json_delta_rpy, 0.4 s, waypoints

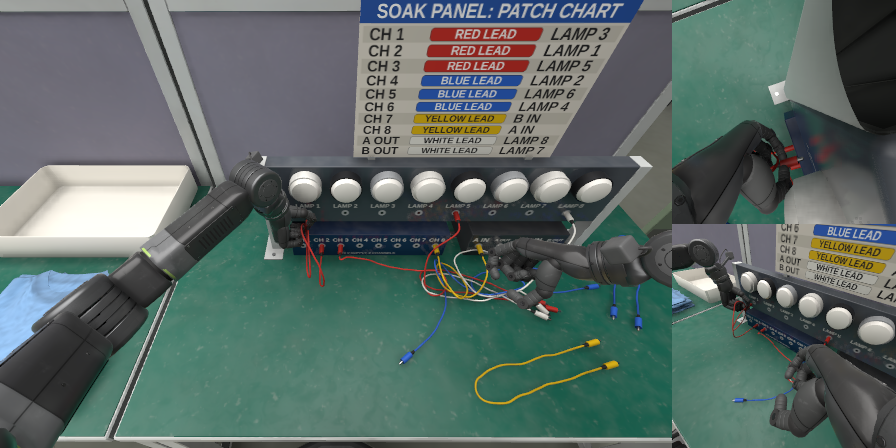R 347 -277 1027, -20 46 -86, 95 30 -6, 13, tips 17 27 106, 17 67 107, 6 44 74, -10 40 66, -22 39 59. L 571 58 937, 34 -76 -56, 10 -56 82, 0, tips 16 -35 107, 20 -56 108, 7 -45 63, -10 -43 56, -23 -42 51. Base. Head 0 47. Camera 72 -3 1485, 68 0 -73, 0 -100 0

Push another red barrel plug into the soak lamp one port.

{"right": {"position": {"x": -0.9, "y": 0.2, "z": 0.7}, "rotation": {"roll": 0.1, "pitch": 0.4, "yaw": -0.3}, "grip": 0.14, "thumb": {"thumb_x": 0.1, "thumb_y": -0.2, "thumb_z": -0.3}, "index": {"index_x": 0.3, "index_y": 0.4, "index_z": -0.3}, "middle": {"middle_x": 0.0, "middle_y": 0.1, "middle_z": 0.0}, "ring": {"ring_x": 0.0, "ring_y": 0.1, "ring_z": -0.3}, "little": {"little_x": 0.4, "little_y": 0.8, "little_z": -0.6}}, "left": {"position": {"x": 2.2, "y": 0.9, "z": 0.3}, "rotation": {"roll": 0.0, "pitch": -0.2, "yaw": 0.1}, "thumb": {"thumb_x": 3.6, "thumb_y": -10.4, "thumb_z": -5.5}, "index": {"index_x": 1.2, "index_y": 9.6, "index_z": -5.3}, "middle": {"middle_x": 0.0, "middle_y": -0.9, "middle_z": 0.0}, "ring": {"ring_x": -0.4, "ring_y": 0.6, "ring_z": -0.1}, "little": {"little_x": 0.3, "little_y": 0.0, "little_z": 0.1}}, "base": {"forward": 0.2, "left": 0.0, "turn_left": 0.0}}
